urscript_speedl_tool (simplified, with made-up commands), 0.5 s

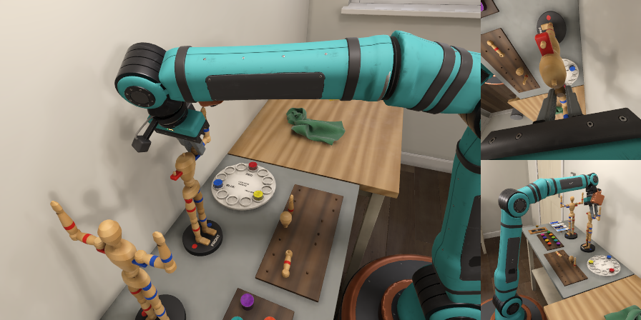R -130 391 535, 17 92 34, -90 0 44, 19. Camera 679, -4 63 78, 100 7 0

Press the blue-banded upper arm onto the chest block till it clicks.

speedl(in_tool([-0.002, 0.000, -0.005, 0.00, 0.00, 0.00]), a=5)
rq_move(255)
